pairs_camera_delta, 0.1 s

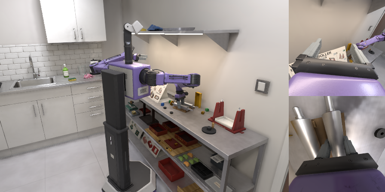R 338 97 1695, 13 97 21, -75 23 -62, 44. L 14 -395 1887, 99 9 -10, -13 39 -91, 94. Base. Camera 691, -2 -94 -33

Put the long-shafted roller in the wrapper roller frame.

R: position x=+0 y=-28 z=-9 rotation rx=+0.1 ry=+0.0 rz=-0.1 grip=-10 | L: position x=+0 y=+0 z=-1 | base forward=+0 left=+0 turn_left=+0.0
